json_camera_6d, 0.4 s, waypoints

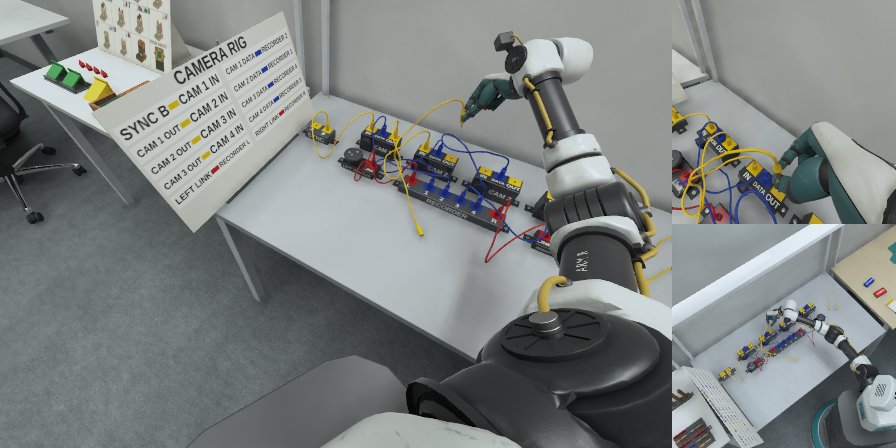R 325 -275 734, -44 51 74, 21 -75 63, 0, tips 15 37 124, 16 57 126, 7 45 63, -10 43 56, -22 42 51. Base. Head -29 50. Camera 1402, 3 -60 -80
{"arm": {"position": [0.325, -0.275, 0.734], "rotation": [-0.873, -0.433, -0.224, 0.208, -0.746, 0.633], "gripper": 0.000, "thumb": [0.015, 0.037, 0.124], "index": [0.016, 0.057, 0.126], "middle": [0.007, 0.045, 0.063], "ring": [-0.010, 0.043, 0.056], "little": [-0.022, 0.042, 0.051]}, "base": [0.000, 0.000, 0.000], "head": [-0.499, 0.867]}

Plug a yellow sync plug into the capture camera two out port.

{"arm": {"position": [0.348, -0.243, 0.793], "rotation": [-0.774, -0.524, -0.354, 0.259, -0.773, 0.579], "gripper": 0.000, "thumb": [0.017, 0.054, 0.118], "index": [0.019, 0.040, 0.119], "middle": [0.007, 0.045, 0.063], "ring": [-0.010, 0.043, 0.055], "little": [-0.021, 0.041, 0.052]}, "base": [0.000, 0.000, 0.000], "head": [-0.500, 0.867]}
